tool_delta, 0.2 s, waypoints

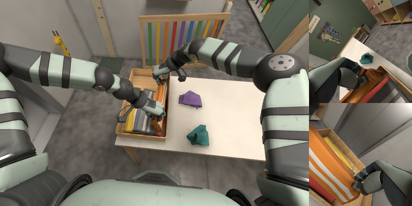R 23 519 437, 0 100 0, -99 0 17, 3, tips 13 25 104, 18 40 105, 3 41 107, -11 39 103. L 5 520 247, 7 100 1, -99 7 12, 4, tips 13 -32 104, 19 -48 105, 3 -48 105, -11 -44 103. Base. Head 5 58. Camera 686, 0 85 53, 100 0 0

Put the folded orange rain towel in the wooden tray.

R500501517500500500497t503530487i496482490m501488494r500500500 L500502517500500500496t503474486i498515494m501509496r500501500 B500500500
